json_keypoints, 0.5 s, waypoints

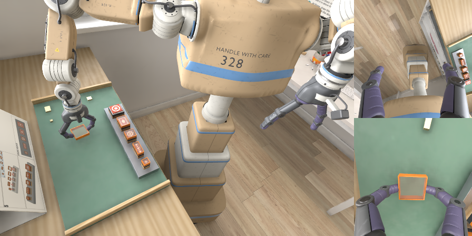R 112 -592 35, 0 -1 -100, -58 82 -1, 48, tips 0 -34 136, 0 31 136. L 345 36 386, 0 0 -100, 0 -100 0, 126, tips 0 75 146, 0 -74 147. Base. Camera 670 -359 767, -66 17 -74, 10 98 15
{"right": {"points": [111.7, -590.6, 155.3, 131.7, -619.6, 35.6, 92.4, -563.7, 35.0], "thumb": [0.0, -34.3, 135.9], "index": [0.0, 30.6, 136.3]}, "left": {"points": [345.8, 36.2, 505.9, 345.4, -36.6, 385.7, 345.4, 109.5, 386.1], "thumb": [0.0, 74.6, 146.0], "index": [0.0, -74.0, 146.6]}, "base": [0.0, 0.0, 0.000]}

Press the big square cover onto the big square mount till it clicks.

{"right": {"points": [38.5, -508.6, 188.8, 51.2, -532.1, 68.8, 24.7, -485.8, 68.8], "thumb": [0.0, -12.8, 128.4], "index": [0.0, 3.3, 123.5]}, "left": {"points": [345.3, 36.2, 505.8, 345.0, -36.5, 385.7, 344.9, 109.6, 386.0]}, "base": [0.1, 0.0, 0.000]}
